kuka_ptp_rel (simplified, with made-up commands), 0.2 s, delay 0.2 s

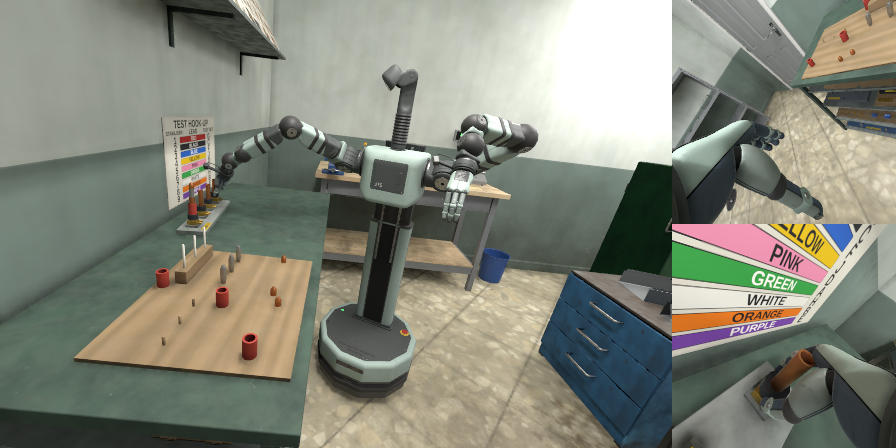R joints 123 32 -45 75 16 -28 86, 345 -730 64, 21 -21 -95, -72 -70 -1, 33, tips 13 16 104, 20 61 105, 6 62 106, -9 36 47. L joints 152 49 50 110 65 -8 -33, 504 266 242, 0 0 -100, -100 0 0, 81, tips 13 10 103, 18 -89 104, 3 -89 105, -11 -90 102. Torso joints 705. Base. Camera 1351 286 455, -87 -35 -34, -41 91 11

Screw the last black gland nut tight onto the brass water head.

R: PTP_REL {A1 4.67, A2 3.80, A3 -6.62, A4 2.33, A5 -14.88, A6 10.05, A7 -19.90}
R: GRIP(40.9)
R: SET_thumb({thumb_x 0.1, thumb_y -3.4, thumb_z -0.1})
R: SET_index({index_x 0.3, index_y 3.1, index_z 0.1})
R: SET_middle({middle_x 0.0, middle_y 3.8, middle_z 0.5})
L: PTP_REL {A1 -0.08, A2 -0.04, A3 -0.02, A4 -0.11, A5 -0.05, A6 0.00, A7 -0.06}
